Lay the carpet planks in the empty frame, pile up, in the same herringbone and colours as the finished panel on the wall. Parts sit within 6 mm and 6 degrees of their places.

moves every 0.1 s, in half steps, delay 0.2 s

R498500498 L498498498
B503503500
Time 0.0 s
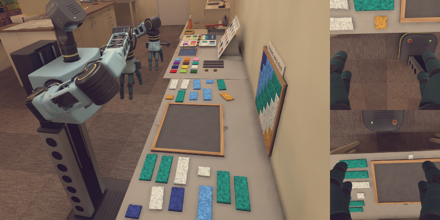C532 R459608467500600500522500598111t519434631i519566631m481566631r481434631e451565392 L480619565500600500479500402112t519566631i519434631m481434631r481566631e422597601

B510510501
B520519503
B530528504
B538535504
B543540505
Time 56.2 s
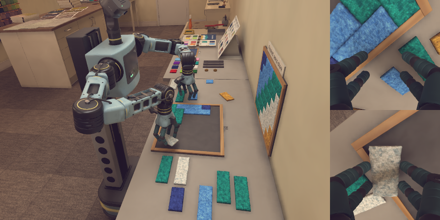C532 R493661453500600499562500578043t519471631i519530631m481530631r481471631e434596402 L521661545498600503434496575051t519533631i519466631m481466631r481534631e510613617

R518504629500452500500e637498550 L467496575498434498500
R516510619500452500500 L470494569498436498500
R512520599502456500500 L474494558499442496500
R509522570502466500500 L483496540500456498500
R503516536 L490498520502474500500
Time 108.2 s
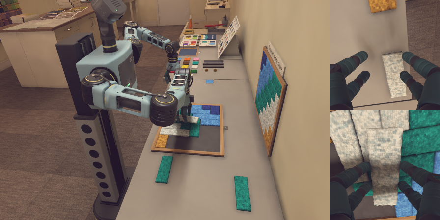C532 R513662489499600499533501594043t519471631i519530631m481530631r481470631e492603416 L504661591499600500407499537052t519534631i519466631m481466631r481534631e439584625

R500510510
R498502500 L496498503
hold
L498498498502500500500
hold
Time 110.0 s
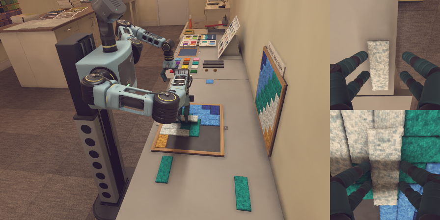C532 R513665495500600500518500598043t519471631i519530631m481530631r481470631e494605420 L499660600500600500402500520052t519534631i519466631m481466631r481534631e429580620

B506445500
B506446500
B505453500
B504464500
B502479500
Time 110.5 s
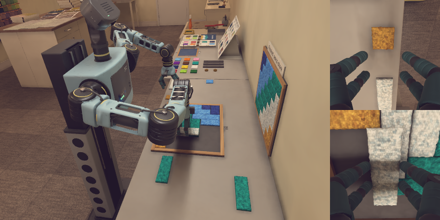C532 R511665466500600500518499598043t519471631i519530631m481530631r481470631e492605395 L496660571500600500402500521052t519534631i519466631m481466631r481534631e427580595

hold
hold
hold
hold
hold
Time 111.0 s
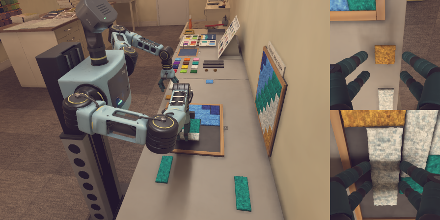C532 R511665459500600500518500598043t519471631i519530631m481530631r481470631e491605385 L496660565500600500402500520052t519534631i519466631m481466631r481534631e426580585

hold
hold
L498500500
hold
hold
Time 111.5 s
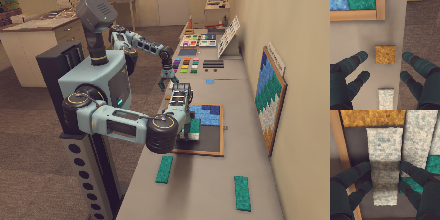C532 R511665459500600500518500598043t519471631i519530631m481530631r481470631e491605385 L496660564500600500402500520052t519534631i519466631m481466631r481534631e426580585

hold
R498508500510500498500 L498516500
R498518502518500497500 L499536504
R498524502520500496500 L499550504
R498524500514500497500 L498550502
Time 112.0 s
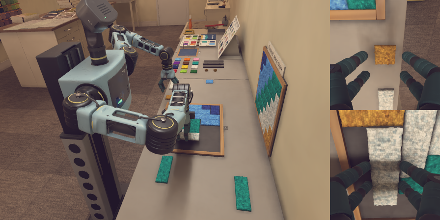C532 R511666459501600503518497598043t519471631i519530631m481530631r481470631e491605384 L496662564500600500402500520052t519534631i519466631m481466631r481534631e427580585

R498518498 L498542500
L498532500
R494504499 L498520500
R492500499 L500510498
R492500499
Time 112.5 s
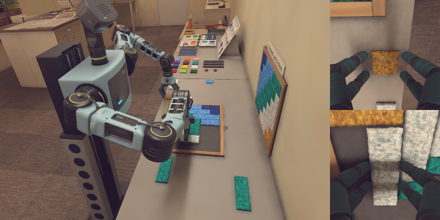C532 R511670460502599511518489598043t519471631i519530631m481530631r481470631e489609380 L496672565500600500402500520052t519534631i519466631m481466631r481534631e431581587

L498500498
hold
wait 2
Rt500502499i500496499m500496499r500504499 Lt500495500i500505500m500505500r500495500
Rt500501500i500499500m500499500r500501500
Rt500499500i500501500m500501500r500499500 Lt500495500i500505500m500505500r500495500
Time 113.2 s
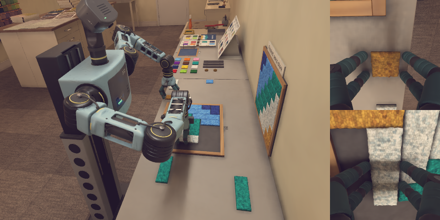C532 R510670460502599511518489598043t519471631i519530631m481530631r481470631e489609380 L496673565500600500402500520052t519534631i519466631m481466631r481534631e432581587

Rt500497500i500503500m500503500r500497500 Lt500499500
Rt500497500i500503500m500503500r500497500 Lt500497500i500507499m500507499r500493499
hold
Rr500498500 Lr500494499
Rt500499500 Lt500497499
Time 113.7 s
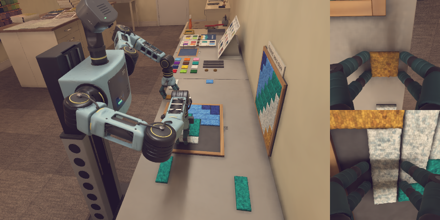C532 R510670460502599511518489598048t519468631i519532631m481532631r481468631e489609380 L496673565500600500402500520045t519530631i519469631m481470631r481530631e432581587

L498496498
R499498504 L498480498
R502498510 L499460496
L510450476
R498496500 L522450451e518516507
R497480496 L539458422
R501462492500502500500 L548468398
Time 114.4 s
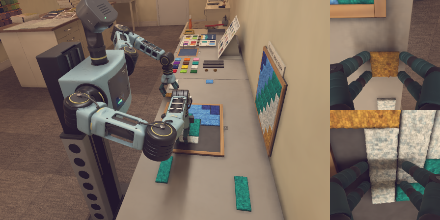C532 R510670461502599510518489598050t519466631i519533631m481533631r481466631e489609382 L497667564500600500402500520043t519529631i519470631m481470631r481530631e431580586

R511452480500516500500 L552480383500498500500
R525456459498532500500 L547490378
R542470431498546500500 L538496373
R555484411496554503500 L527498371
R561494399496558503500 L514500367
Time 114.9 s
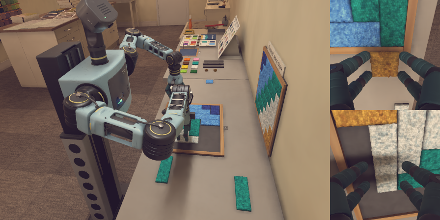C532 R512663458503599510527490596050t519466631i519533631m481533631r481466631e489606379 L507661543499600501402499520043t519529631i519470631m481470631r481530631e450588590

R563500399496560503500 L504500367
R563500399496560501500e479488461 L490500368
R563500399496558503500 L480498369e616544432
R564498397496558503500 L468498372e610538421
R564498397496558503500 L462498373
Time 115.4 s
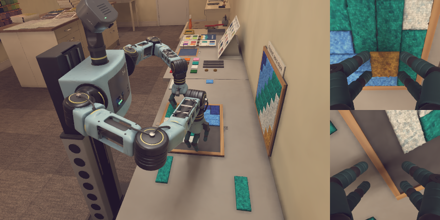C532 R525661439504600507562492578051t519466631i519533631m481533631r481466631e484605368 L511661516500600501402499519043t519529631i519470631m481470631r481530631e479600582

R564498397496558503500 L461498373
R564500397496560503500 L461498373498498500500
R565500399496560503500 L464500372
R565498399498558502500 L468500372
R565496399498558502500 L472502371e550518365
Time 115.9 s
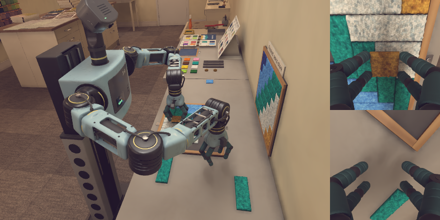C532 R541661414503600502592497539051t519466631i519533631m481533631r481466631e481603364 L503661485500600501402500519043t519529631i519470631m481470631r481530631e502609560

R561494401498558502500 L477506374
R552494417498554502500 L482516389
R541494436498548500500 L488522415
R524494465498530500500 L493518450
R510496486498514498500 L496510480
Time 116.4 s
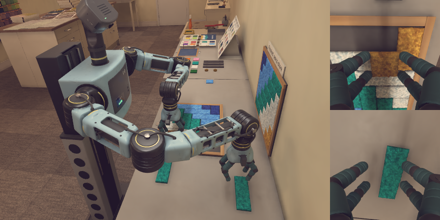C532 R554661393500600501600500498051t519466631i519533631m481533631r481466631e483602366 L498662459500600501402499518043t519529631i519470631m481470631r481530631e513614530

hold
R498498502 L498500502
hold
hold
hold
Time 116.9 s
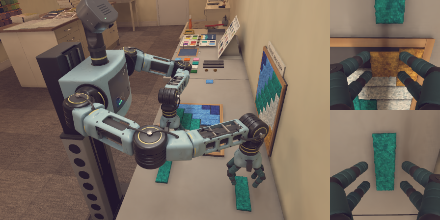C532 R559660386500600500598500481051t519466631i519533631m481533631r481466631e484602368 L497665450500600500402500518043t519529631i519470631m481470631r481530631e513616524

R499498504
L499500504
R499498504
hold
hold
hold
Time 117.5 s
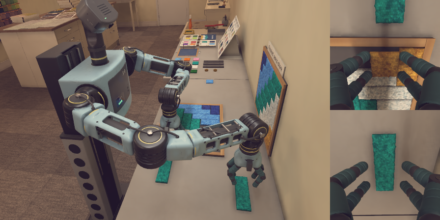C532 R559660387500600500598500481051t519466631i519533631m481533631r481466631e484602368 L497665450500600500402500519043t519529631i519470631m481470631r481530631e513616525

R495516497 L501508504500500502500
R494536491 L501516504501500506500
R496550489 L501522504501500506500
R496552491 L498522502501500504500
R497542494e503510508 L498516502
R496532499e503508508 L498510502
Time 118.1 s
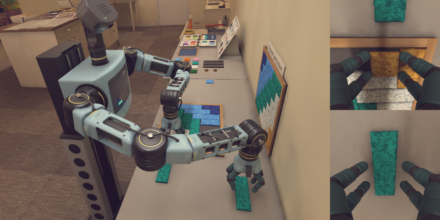C532 R559666385500600500598500481051t519466631i519533631m481533631r481466631e484604368 L497668451497600501402497519043t519529631i519470631m481470631r481530631e512617525

R498518500
R498510502
R498504502 L498500500
hold
hold
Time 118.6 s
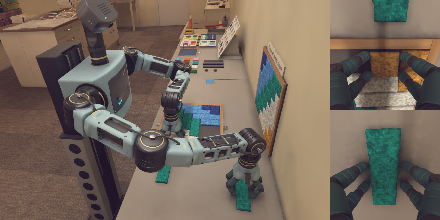C532 R558672385500600500598500481051t519466631i519533631m481533631r481466631e484606369 L497670451496600501402496519043t519529631i519470631m481470631r481530631e512618526

hold
Rt500505500i500495500m500495500r500505500 Lt500498500i500504499m500504499r500495499
Lt500499500i500501500m500501500r500498500
Ri500495500m500495500 Lt500501500i500499500m500499500r500501500
Ri500496500r500504500 Lt500503500i500497500m500497500r500504500
Rt500503500i500493499m500493499r500506499 Lt500504500i500497500m500497500
hold
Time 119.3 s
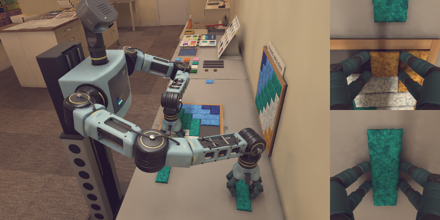C532 R558673385500600500598500481044t519470631i519531631m481531631r481470631e484606369 L497670451496600501402496519045t519530631i519469631m481469631r481530631e512618526

Lm500498500r500502500
Rm500495499
R498496500 L496498503
R498480500 L488498502
R496460503 L480500504
R494448513 L484500503
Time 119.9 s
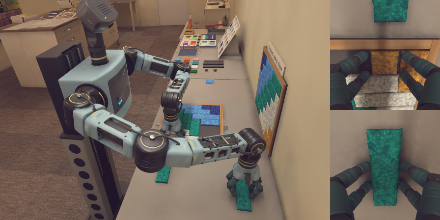C532 R558673385500600500598500481043t519470631i519530631m481530631r481470631e484606369 L497670451496600501402496519051t519534631i519466631m481466631r481534631e512618526

R491448526 L494496501
R487458541 L500480502
R483466554 L501462506
R483480560 L505454528
R481490562 L510458553
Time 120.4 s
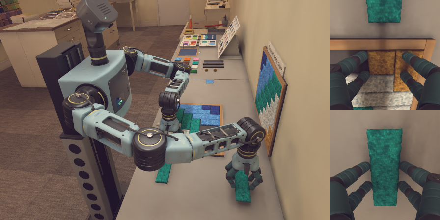C532 R557663388500600500598500481043t519470631i519530631m481530631r481470631e483603368 L495669451497600501402496519051t519534631i519466631m481466631r481534631e512618525

R481496564 L518472588
R483498564e511498516 L525488613
R483498562 L528498629
R483498562 L530500633e448470638
R481498562 L532500632
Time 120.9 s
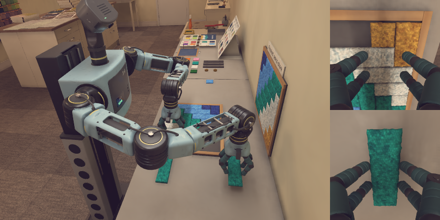C532 R554661400500600500598500481043t519470631i519530631m481530631r481470631e484603369 L498661461497600500402497519051t519534631i519466631m481466631r481534631e511614539

R481498560 L534500632
R481500560 L534500632502500500500
R483500560 L534500632
R483500560 L528500633502500498500
R483498560 L523500634
